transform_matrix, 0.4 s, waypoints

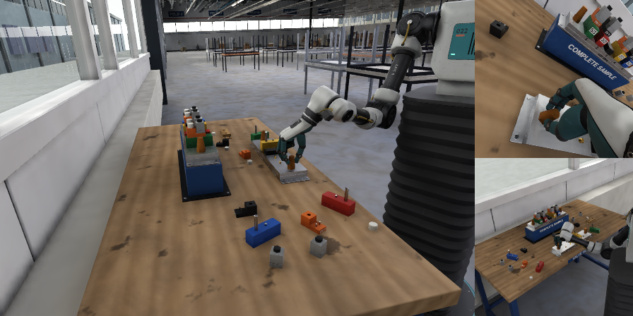R 544 -319 945, 0 1 -100, 74 -67 -1, 14, tips 15 32 124, 24 60 125, 6 61 126, -10 42 56, -22 42 51. Base. Camera 1292 241 1327, -62 -69 -37, -73 68 -4
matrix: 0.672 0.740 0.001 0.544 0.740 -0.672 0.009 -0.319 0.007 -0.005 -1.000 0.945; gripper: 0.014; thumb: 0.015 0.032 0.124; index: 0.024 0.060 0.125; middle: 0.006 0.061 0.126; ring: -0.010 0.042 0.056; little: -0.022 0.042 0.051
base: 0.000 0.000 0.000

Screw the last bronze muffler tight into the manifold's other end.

matrix: 1.000 -0.004 0.003 0.544 -0.004 -1.000 0.004 -0.320 0.003 -0.004 -1.000 0.944; gripper: 0.000; thumb: 0.017 0.053 0.116; index: 0.022 0.049 0.122; middle: 0.006 0.048 0.120; ring: -0.010 0.043 0.056; little: -0.021 0.041 0.051
